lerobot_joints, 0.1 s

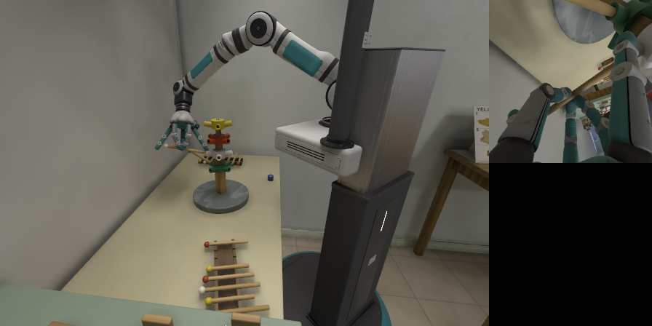R joints -34 50 77 34 71 -138, 470 443 243, -48 31 -82, -77 31 56, 6, tips 0 -11 145, 100 -32 140, 6 9 145, -6 10 145, -100 -32 140. Torso joints 700. Base. Camera -415 747 576, 75 -52 -41, -57 -82 0
{"j1.pos": -34.5, "j2.pos": 49.8, "j3.pos": 77.4, "j4.pos": 33.7, "j5.pos": 70.9, "j6.pos": -138.0, "grip.pos": 4, "thumb_x.pos": 0.0, "thumb_y.pos": -10.5, "thumb_z.pos": 144.9, "index_x.pos": 100.1, "index_y.pos": -32.4, "index_z.pos": 139.9, "middle_x.pos": 6.4, "middle_y.pos": 9.5, "middle_z.pos": 145.2, "ring_x.pos": -6.2, "ring_y.pos": 9.7, "ring_z.pos": 145.5, "little_x.pos": -100.1, "little_y.pos": -32.1, "little_z.pos": 140.0, "t1.pos": 700.1, "forward.pos": 0.0, "left.pos": 0.0, "turn_left.pos": 0.0}

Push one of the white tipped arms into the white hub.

{"j1.pos": -34.5, "j2.pos": 49.8, "j3.pos": 77.4, "j4.pos": 33.7, "j5.pos": 70.9, "j6.pos": -138.0, "grip.pos": 11, "thumb_x.pos": 0.0, "thumb_y.pos": 18.2, "thumb_z.pos": 121.5, "index_x.pos": 100.0, "index_y.pos": -32.3, "index_z.pos": 140.2, "middle_x.pos": -6.7, "middle_y.pos": -14.3, "middle_z.pos": 125.2, "ring_x.pos": 5.9, "ring_y.pos": -16.2, "ring_z.pos": 125.4, "little_x.pos": -101.0, "little_y.pos": -32.4, "little_z.pos": 139.4, "t1.pos": 700.2, "forward.pos": 0.0, "left.pos": 0.0, "turn_left.pos": 0.0}
